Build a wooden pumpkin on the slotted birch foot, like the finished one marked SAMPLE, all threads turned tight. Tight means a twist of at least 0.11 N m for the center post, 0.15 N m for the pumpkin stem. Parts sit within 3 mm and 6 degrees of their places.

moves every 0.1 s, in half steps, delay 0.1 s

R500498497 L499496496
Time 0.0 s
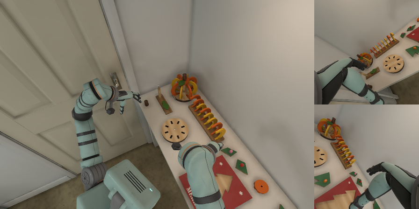C554 R529660302500600500578500562081t513490603i518589604m503590605e521650222 L453658362500600500422500438081t513510603i520411604m505410605e388669364

hold
Li501500500
Lm501500500
Li502500500m502500500
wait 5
R499494496 L497494497
R496486496e497492500 L496486496e499490499
R494478494501500499500e493480498 L497478494501500499500e493480496
R494472494e492472497 L495472491e490472493
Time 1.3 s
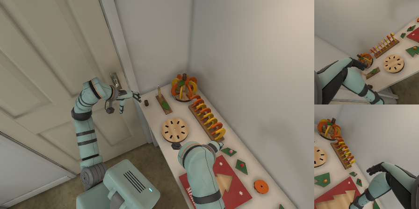C554 R528658302500600500578500562081t513490603i518589604m503590605e520648221 L453656362500600500422500438081t513510603i520411604m505410605e387666363

R497468494e492468497 L494468494e490466493
R497462494e490460498 L499460496e489458491
R499458496e489456497 L499456496e488452490
R499452496501500499500e486452500 L497452494e489450488
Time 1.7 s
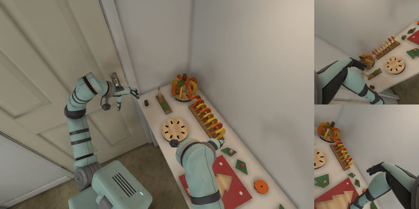C554 R527649302501600500578499562081t513490603i518589604m503590605e517638219 L452647361500600500422501438081t513510603i520411604m505410605e384657361

R499446496e482452501 L497446494501500499500e493448487
R500454497e486456502 L499452496e493452490
R501460499e490458501 L500458497e493454493
R501460499e489456500 L501460499e492454491
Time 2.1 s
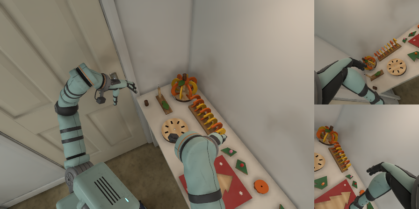C554 R527639301501600501578499562081t513490603i518589604m503590605e513627219 L451637361501600501422501438081t513510603i520411604m505410605e381645358

R499460496e489458500 L500458497e492454491
R499458496e490460501 L499458496e495454491
R500458497e489458503 L499456496e495454491
R500458497e486458502 L500456497e495454491
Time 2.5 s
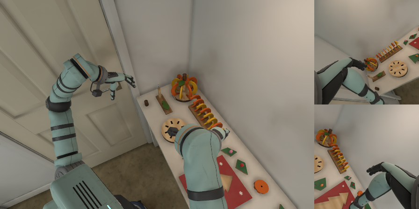C554 R527630301501600501578499562081t513490603i518589604m503590605e510617218 L451628361501600501422501438081t513510603i520411604m505410605e379634356

R500462497e490462501 L499462499e493458493
R500462497e491462503 L500462497e494458494
R500456497e487458504 L500456497e497452491
R500458497e487460504 L500456497e496454490
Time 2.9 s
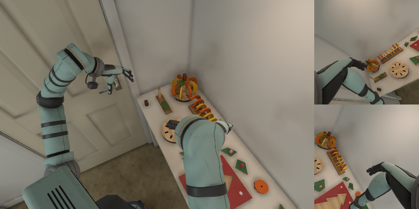C554 R527621301501600500578499562081t513490603i518589604m503590605e506607218 L451619361501600501422501438081t513510603i520411604m505410605e377624353

R500460497e490462504 L499460496e496458493
R500462497e490462504 L500462497e496458493
R499462499e490462504 L501460499e497456491
R500460497e489462505 L500456497e500456492
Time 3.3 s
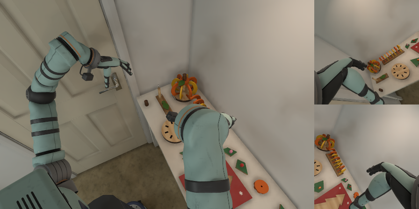C554 R527613302501600501578499562081t513490603i518589604m503590605e504598218 L452611361501600501422501438081t513510603i520411604m505410605e376614351

R500458497e489462505 L500456497e502456493
R500460497e490464507 L500460497e500458494
R500460497e489462505 L500460497e499458493
R502462496e490464504 L500460497e500460494
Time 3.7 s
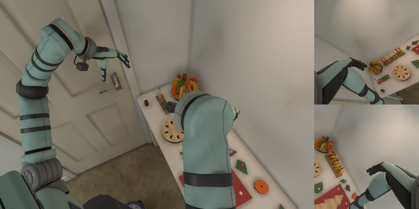C554 R528604302501600501578499562081t513490603i518589604m503590605e501589218 L452602361501600501422501438081t513510603i520411604m505410605e375604350

R500462497e491466505 L500460497e500460494
R500458497e490466510 L500460497e502458493
R500458497e488466508 L500460497500500500500e503460494
R500462497500500500500e490466507 L500460497e503462494
